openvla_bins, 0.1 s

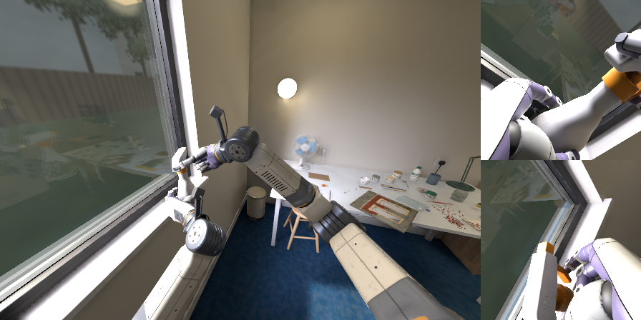R -180 15 506, -90 42 3, -3 -14 99, 49, tips 16 1 126, 13 88 126, 6 44 66, -9 40 58, -21 40 53. L -182 108 553, 0 -30 95, 100 0 0, 44, tips 15 -21 124, 21 -79 125, 4 -81 125, -13 -81 121, -27 -79 109. Base. Head -14 24. Camera 1590, 0 -91 -41

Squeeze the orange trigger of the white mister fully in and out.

128 128 129 128 128 128 138 128 125 128 128 131 128 128 128 128 128 128 128 128 128 128 128 128 128 128 128 128 77 128 128 128 128 128 128 128 128 128 128 128 128 128 128 128 128 128 128 128 128
